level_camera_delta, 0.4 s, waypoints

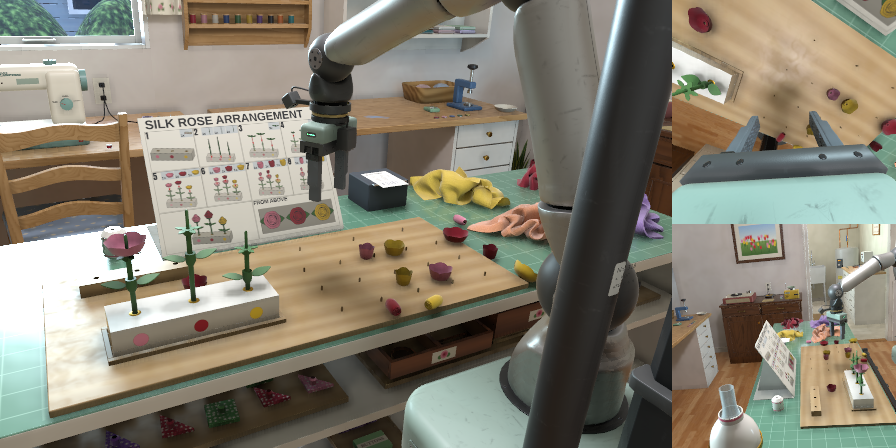R -5 325 933, -1 100 -1, 52 1 85, 72. Camera 526, 1 39 92, 100 -3 0

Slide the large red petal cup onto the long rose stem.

R618528583501501500500
